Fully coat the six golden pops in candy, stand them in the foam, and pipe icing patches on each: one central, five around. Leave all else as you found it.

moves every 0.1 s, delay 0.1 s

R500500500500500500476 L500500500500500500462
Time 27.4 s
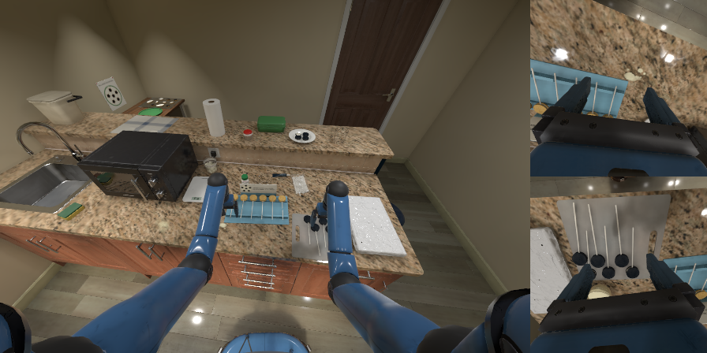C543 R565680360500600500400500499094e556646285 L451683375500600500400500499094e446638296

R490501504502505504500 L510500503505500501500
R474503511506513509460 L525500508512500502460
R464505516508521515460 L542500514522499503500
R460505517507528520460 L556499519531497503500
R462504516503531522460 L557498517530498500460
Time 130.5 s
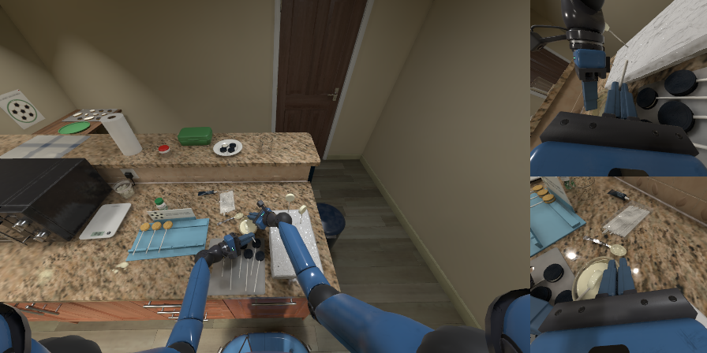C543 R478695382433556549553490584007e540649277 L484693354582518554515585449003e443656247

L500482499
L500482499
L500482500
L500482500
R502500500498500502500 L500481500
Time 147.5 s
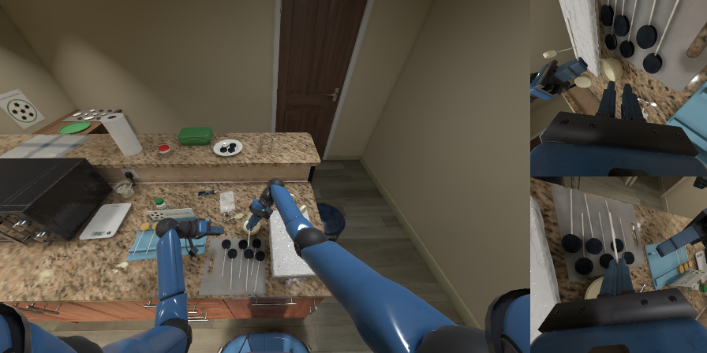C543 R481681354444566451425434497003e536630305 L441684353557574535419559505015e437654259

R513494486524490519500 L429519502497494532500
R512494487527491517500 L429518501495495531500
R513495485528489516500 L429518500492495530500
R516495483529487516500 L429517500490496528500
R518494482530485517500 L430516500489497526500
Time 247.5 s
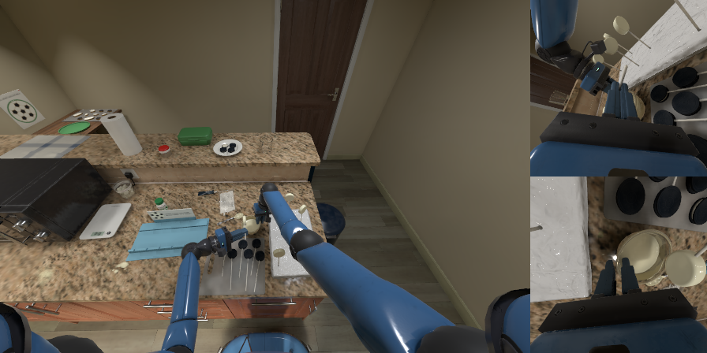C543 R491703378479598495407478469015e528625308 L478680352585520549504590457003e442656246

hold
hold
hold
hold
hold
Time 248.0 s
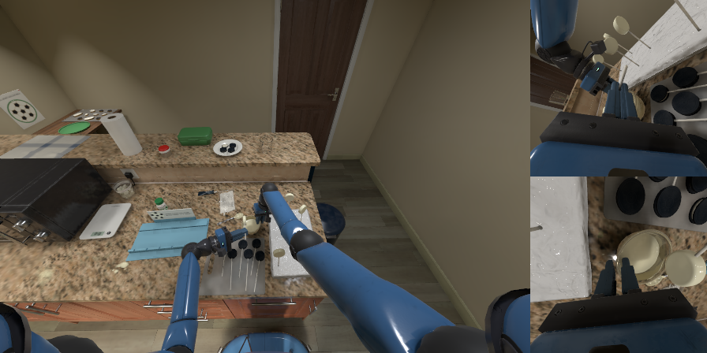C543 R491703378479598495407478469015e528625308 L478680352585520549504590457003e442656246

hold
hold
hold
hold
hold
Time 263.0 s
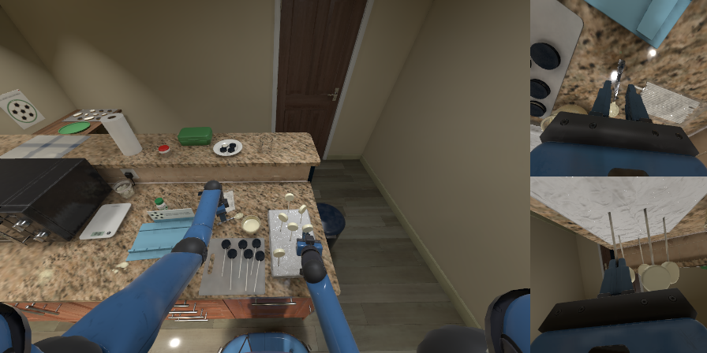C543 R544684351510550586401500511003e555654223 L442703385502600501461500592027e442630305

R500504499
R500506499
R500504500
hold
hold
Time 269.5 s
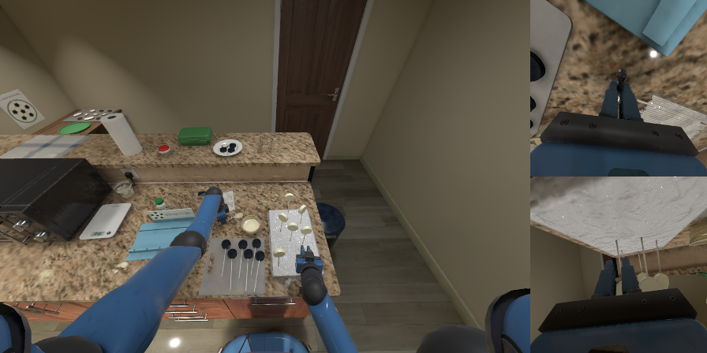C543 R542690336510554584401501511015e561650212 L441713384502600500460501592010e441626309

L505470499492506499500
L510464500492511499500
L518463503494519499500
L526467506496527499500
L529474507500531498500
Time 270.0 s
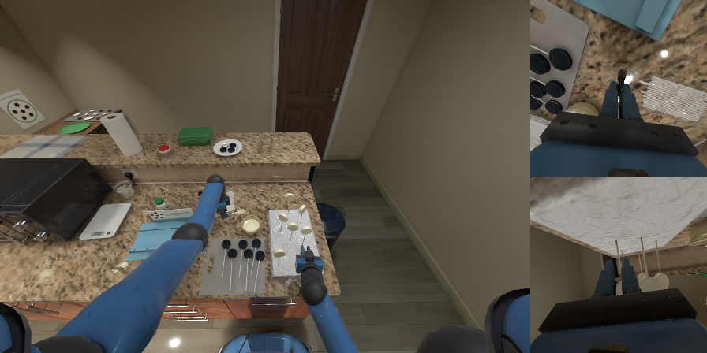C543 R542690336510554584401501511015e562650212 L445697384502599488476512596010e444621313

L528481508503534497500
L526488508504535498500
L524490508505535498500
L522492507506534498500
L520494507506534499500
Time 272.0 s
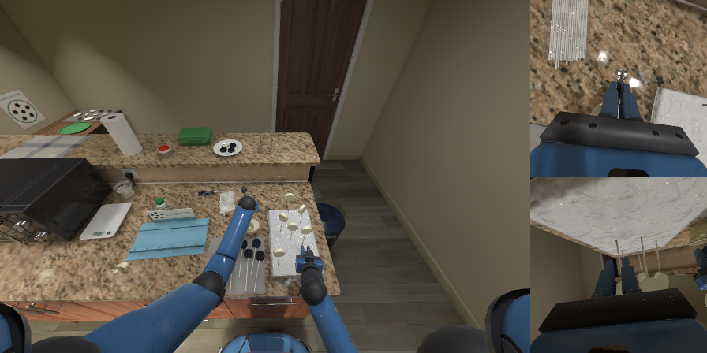C543 R542690337510554584401501511015e561650212 L477696392495586551600500509010e457644285

L500502499500500500518
hold
L500499499
hold
hold
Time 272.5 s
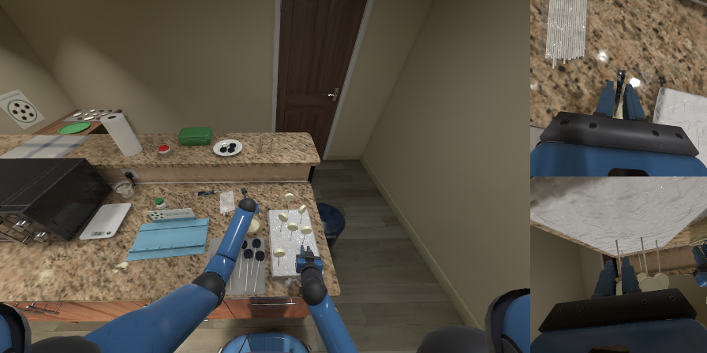C543 R542690337510554584401501511015e561650212 L477698392495586551600500509027e457644285

hold
hold
hold
hold
hold
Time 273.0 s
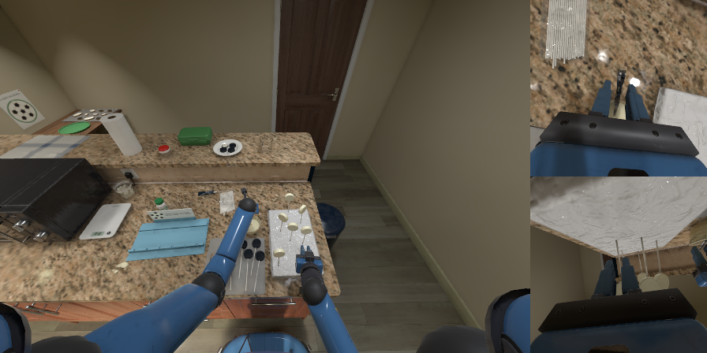C543 R542690336510554584401501511015e561650212 L477698391495586551600500509028e457644285

R500500488500500500521 L501488493502499499500
R501500476 L498475488505497497505
R501499471 L484467491506489492500
R500499472 L468463499505480487512
R500500483 L457465509504474483500
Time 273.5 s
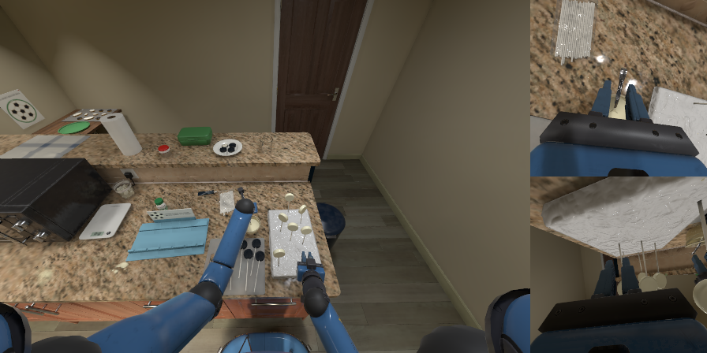C543 R542690327510554583401501511028e568646204 L473686388496583556597490521028e453648279

L451470516502471480518
L449476520501469479500
L450479521500469479500
L452479520500470479500
L453478518500470478500
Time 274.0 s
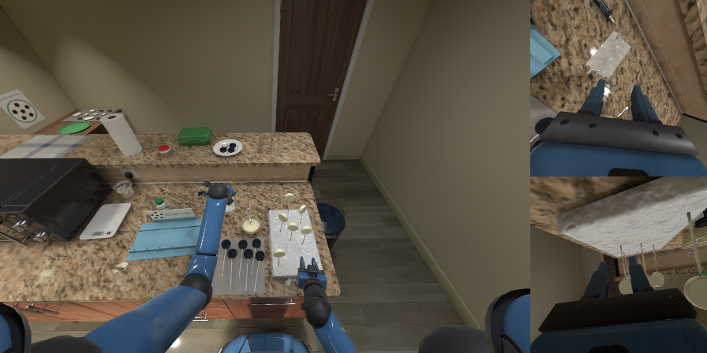C543 R542690324510554584401501511036e569645203 L449673396496582557566460563047e446645285

R500499498 L453479518500470478500
L452479519500471478500
L450478521500471478500
L448478522500471478500
L446478522500472480500
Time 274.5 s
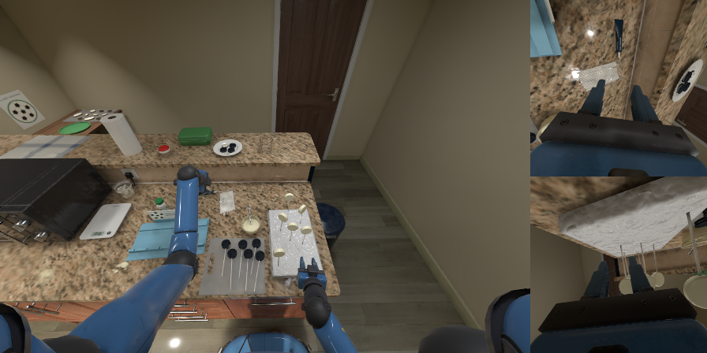C543 R542690324510554584401501511036e569645203 L422661408500583555501445583047e434635300

L447478522501473482500
L454479519503478486500
L465483514504484491500
L480490508503492496500
hold
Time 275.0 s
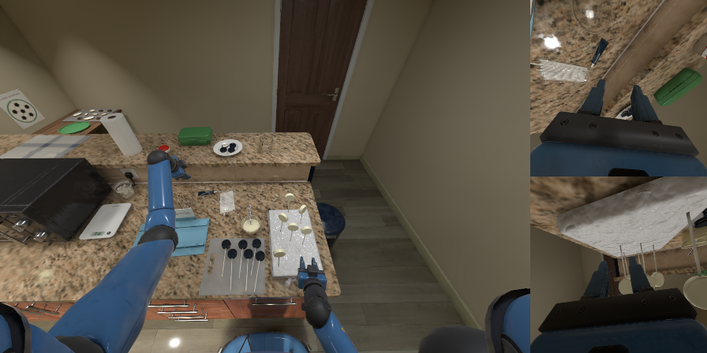C543 R542690324510554584401501511036e570645203 L395650419500581558448450570047e420619311

hold
hold
hold
hold
B500501499
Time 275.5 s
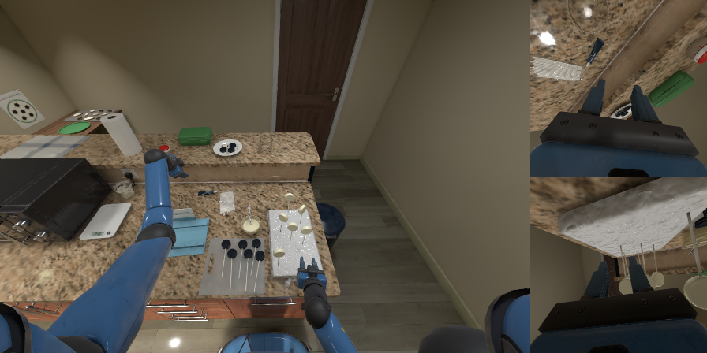C543 R542690324510554584401501511036e569645203 L395650419500581559448450569047e420620311

B498505495
B495511489
B493517484
R498499498500500499500 B492523480
B490528475
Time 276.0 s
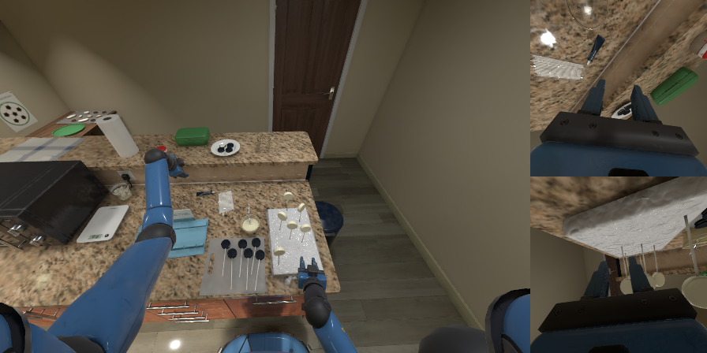C543 R541690324510554583401501511036e568645203 L394650419500581559448450569047e419620310

L497500499 B487532470
B486536467
B485540464
B485543461
B484545458
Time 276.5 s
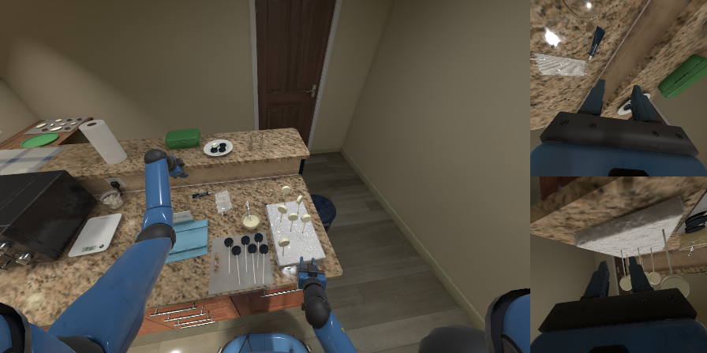C543 R542690324510554583401501511036e566645201 L395649419500581559448450569047e418620311

B483547457
B482547457
B483547457
B484546458
B484544459
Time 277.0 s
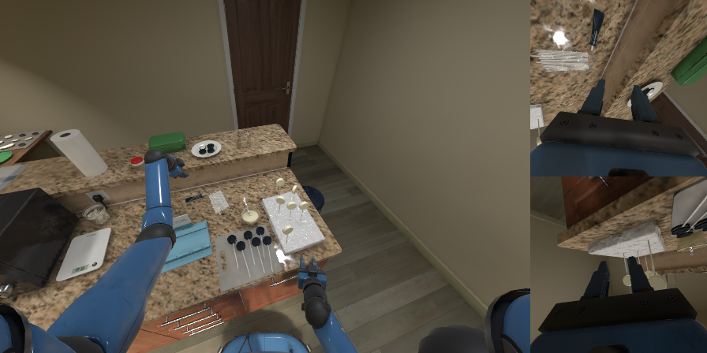C543 R542690324510554584401501511036e567645202 L395649419500581559448450569047e419620312

B484542461
B486539464
B487535468
R500500501 B488531472
B490526476
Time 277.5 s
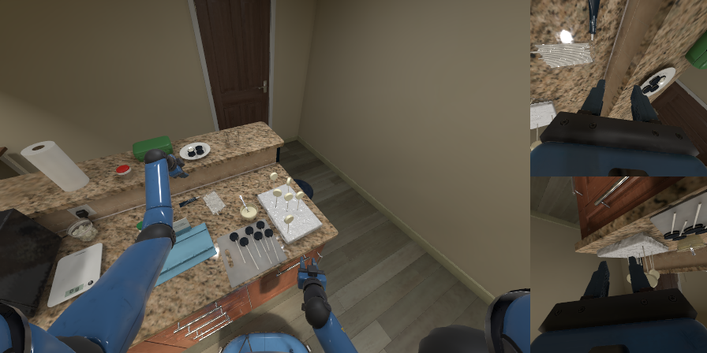C543 R542690324510554583401502511036e568645202 L395650419500581559448450569047e420620311

B492521481
B494515486
B496509491
hold
hold
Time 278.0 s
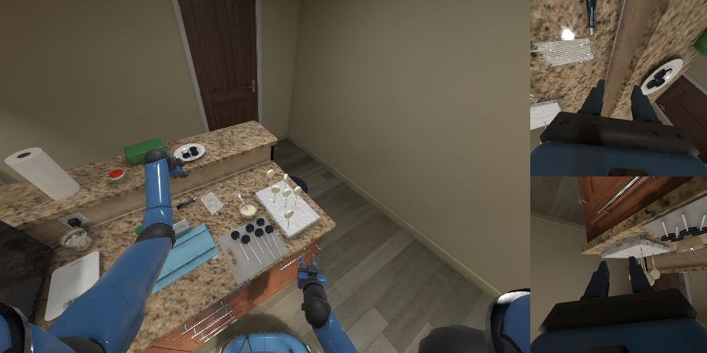C543 R542690324510554583401502511036e570645204 L395650419500581559448450569047e421620311

hold
R501500500
hold
hold
hold
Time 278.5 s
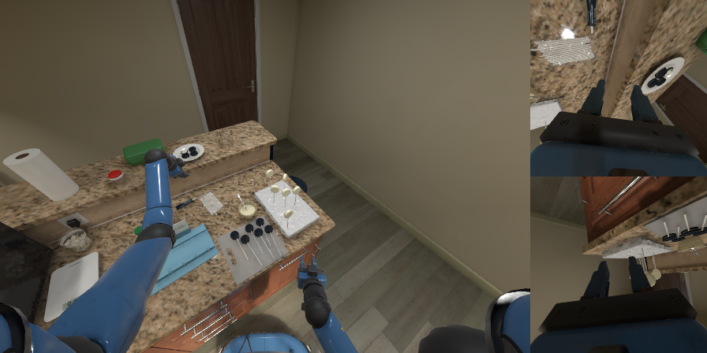C543 R542690324510554583401501511036e569645203 L395650419500581559448450569047e419620311

R500503500e500503500 L500503500e500503500
R501508500e500508500 L501508500e500508500
R501514500e500515500 L501514500e500515500
R500519500e500519500 L500518500e500519500
R499523500e500521501 L500523500e500521500
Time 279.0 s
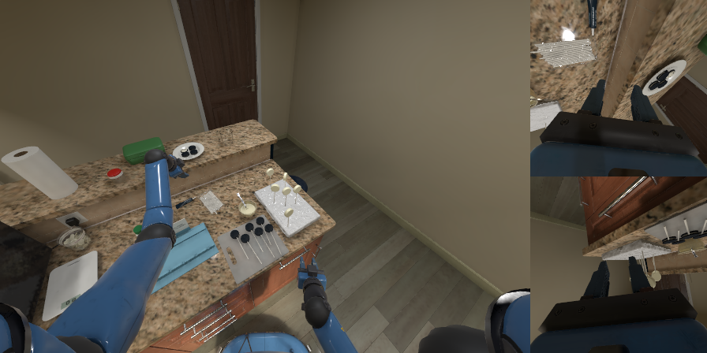C543 R542690324510554583401501511036e569645203 L395650419500581559448450569047e420620311

R499525500e500521501 L500526500e500522499
R500523500e500521500 L500524500e500522499
R500520500e500521500 L500520500e500521500
R500520500e500521500 L500519500e500520500
R500521500e500520500 L500520499e500521500
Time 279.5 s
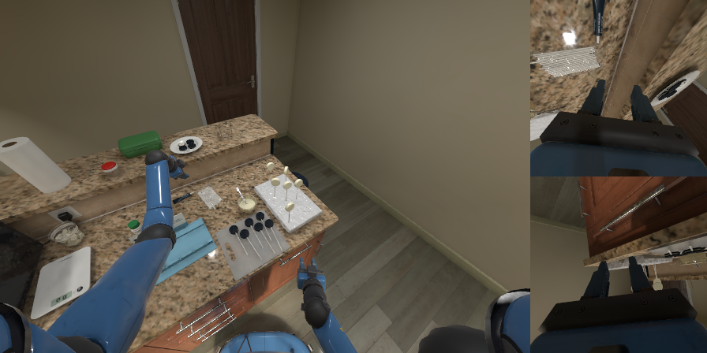C543 R542692324510554583401501511036e569647204 L395651419500581559448450569047e420621311

R500521500e500520500 L500520499e500521500
R500520500e500520500 L500521500e500520500
R500519499e500520499 L500519500e500520500
R500518499e500520499 L500518500e500520500
R500520500e500521500 L500520500e500520500
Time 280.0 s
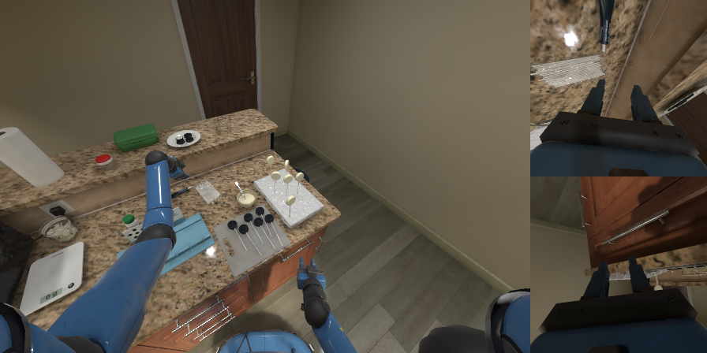C543 R542692324510554583401501511036e569645204 L395651419500581559448450569047e420620310

R500520500e500521500 L500520500e500520500
R500521500e500521500 L500521500e500521500
R500521500e500521500 L500520500e500521500
R500520500e500521500 L500520499e500521500
R500517500e500520499 L500518500e500520500
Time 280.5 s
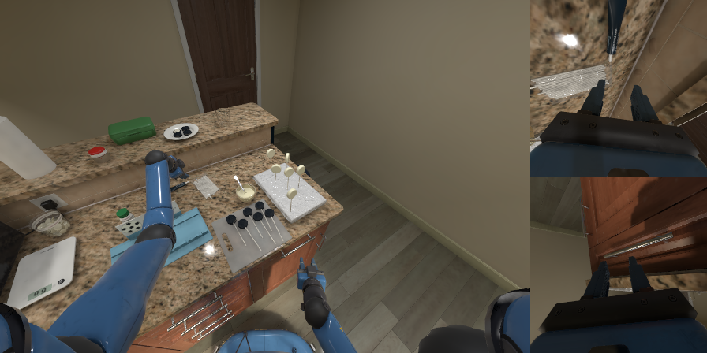C543 R542692324510554583401501511036e569647204 L395651419500581559448450569047e420621311

R500513499e500519499 L500513500e500519501
R500507499e500512499 L500507500e500511501
R500502500
L500499500
hold
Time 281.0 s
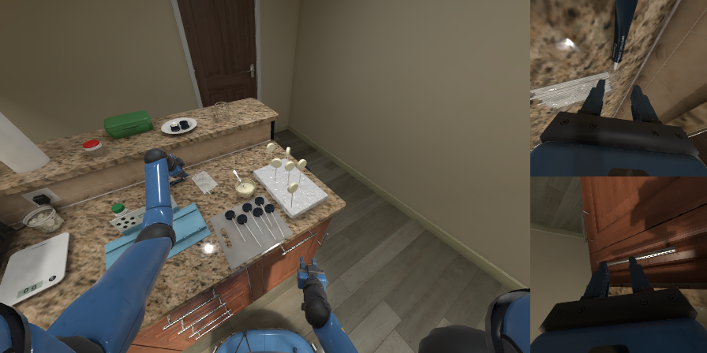C543 R542690324510554583401501511036e570645203 L395649419500581559448450569047e420619311

hold
L499507500500500500492
L497513501500501500500
L496515502
L496514502500501500500
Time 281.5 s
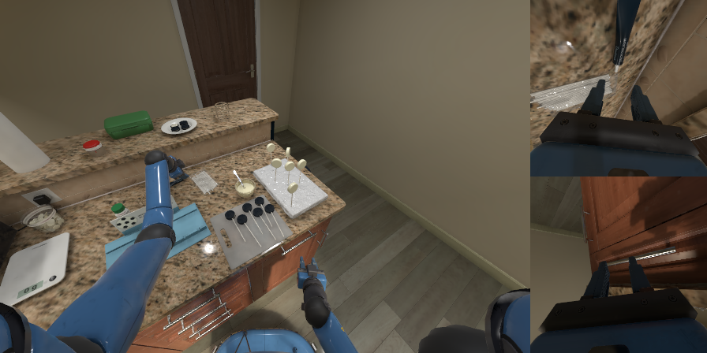C543 R542690324510554583401501511036e569645204 L394653420501581559449450570046e419619311

L497515502500501500492
L497514502
L498513504500500500492
L499513506
L500513507500501500493
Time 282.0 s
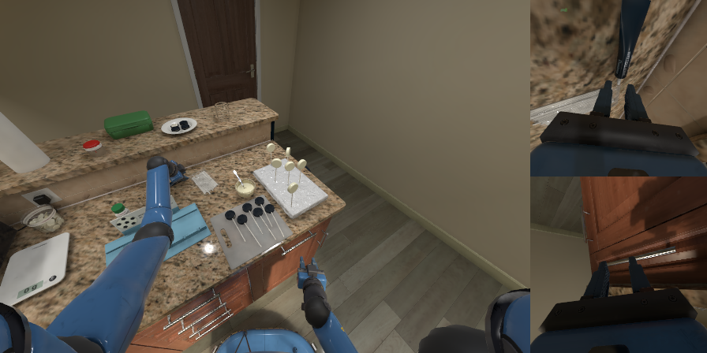C543 R542690324510554583401501511036e569645204 L392661422502581558449450570024e418617312

L500511507
L500506505500500500493
L500503502
L500500500500500500496
hold
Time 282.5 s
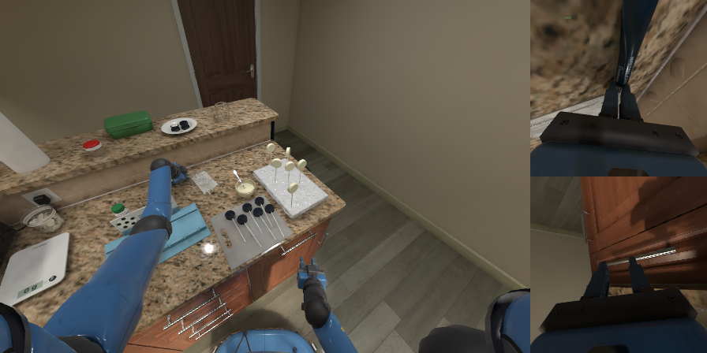C543 R542690324510554583401501511036e569645203 L392665424502581558450450571010e418613314

L500500500
hold
L500500500500500500497
hold
hold
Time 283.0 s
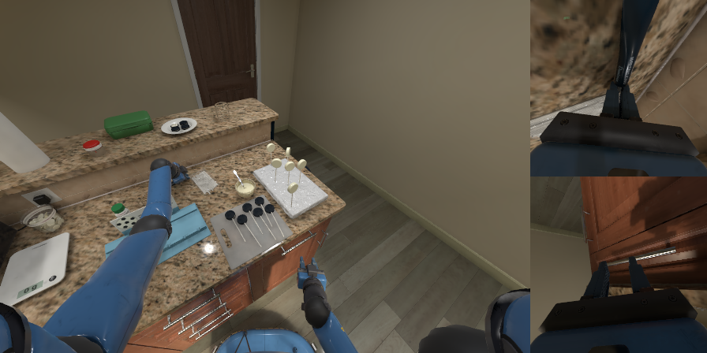C543 R542690324510554583401501511036e569645204 L392665424502581558450451571007e418613315

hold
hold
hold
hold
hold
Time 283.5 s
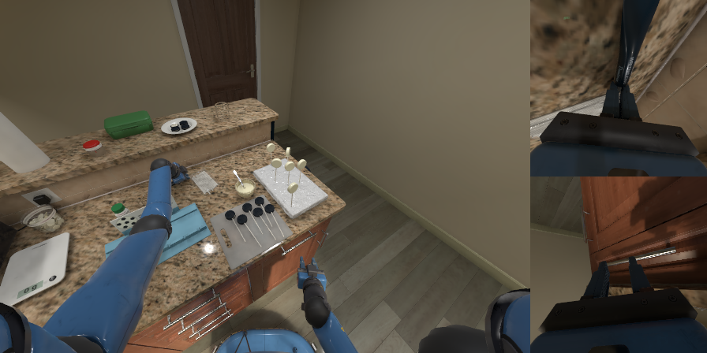C543 R542690324510554583401501511036e569645204 L392665424502581558450451571007e418613315

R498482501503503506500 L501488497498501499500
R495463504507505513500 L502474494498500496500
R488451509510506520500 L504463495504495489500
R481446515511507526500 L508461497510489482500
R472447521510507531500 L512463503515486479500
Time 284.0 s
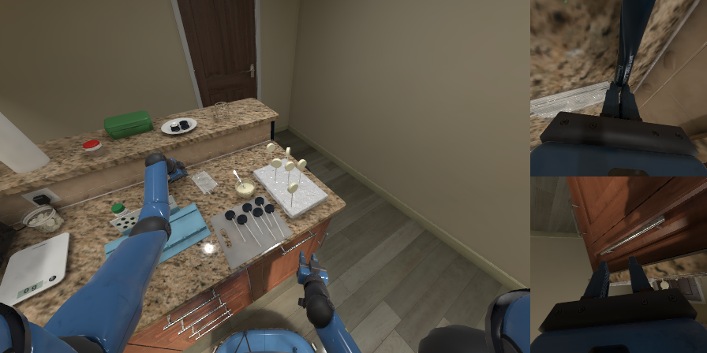C543 R538674327505546588404477518036e570645204 L394653422508579561441455567009e417618311

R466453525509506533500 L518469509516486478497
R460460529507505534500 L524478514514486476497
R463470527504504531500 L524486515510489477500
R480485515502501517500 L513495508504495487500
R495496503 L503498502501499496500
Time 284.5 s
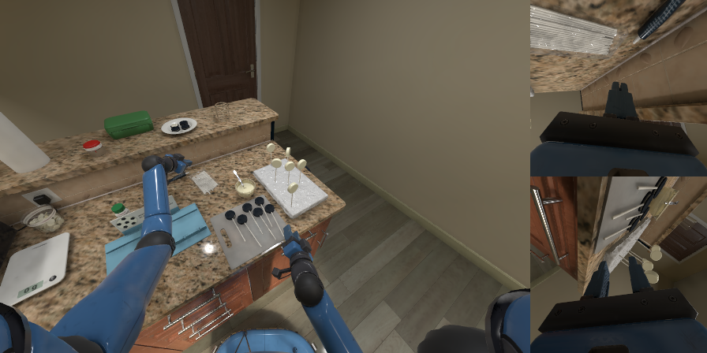C543 R521653340492534594434428520036e566652218 L404641427519558579414471541002e419624307

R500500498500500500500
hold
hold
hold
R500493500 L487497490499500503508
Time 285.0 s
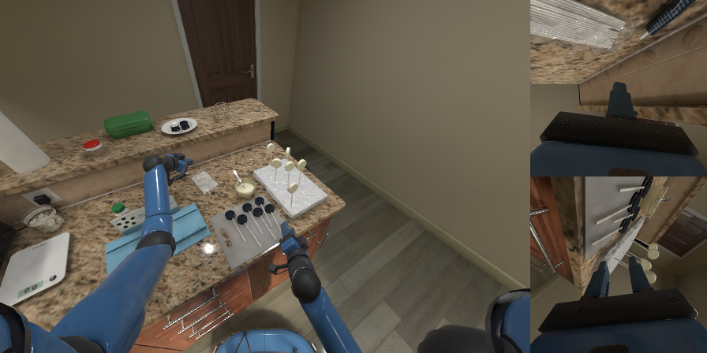C543 R520652341491533594436425520036e565652219 L404640428520557580412474540000e419624307

R500486500 L473493478498500505519
R500489499 L461490468497500508500
L455489462495499510534
L452488460492499511500
L452489460490499512520
